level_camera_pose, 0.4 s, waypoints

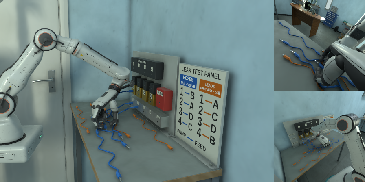R -139 429 1115, 14 97 -20, -80 -1 -60, 14, tips 24 43 155, 23 96 159, 9 62 106, -14 57 94, -30 56 84. Base. Camera 436, 0 21 98, 100 -2 0
R465607529514597480420499440014t500500500i500500500m500500500r500500500l500500500 B500500500

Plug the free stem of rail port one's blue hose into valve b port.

R466609529514597480419499441011t500499500i501493497
